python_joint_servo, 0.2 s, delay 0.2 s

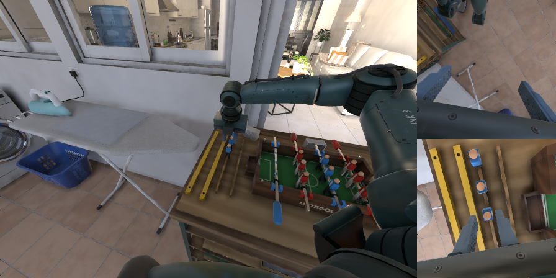R joints 107 50 -113 99 85 -78 -91, 517 -289 114, 19 -16 -97, -64 -76 0, 30. L joints 3 135 40 116 149 -97 46, 266 232 394, 0 0 -100, 0 100 0, 110. Torso joints 401. Base. Head -22 38. Camera 109 -32 482, 73 -30 -61, -37 -93 0
right.servo_j([1.864, 0.866, -1.970, 1.722, 1.477, -1.363, -1.587])
right.gripper.move(0.030)
left.servo_j([0.046, 2.361, 0.697, 2.022, 2.601, -1.699, 0.809])
left.gripper.move(0.110)
torso.move(0.401)
base.move(0.000, 0.000, 0.000)
head.move(-0.384, 0.661)

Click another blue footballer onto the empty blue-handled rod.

right.servo_j([1.839, 0.865, -1.976, 1.721, 1.458, -1.342, -1.579])
left.servo_j([0.045, 2.362, 0.697, 2.021, 2.601, -1.699, 0.809])
head.move(-0.382, 0.661)
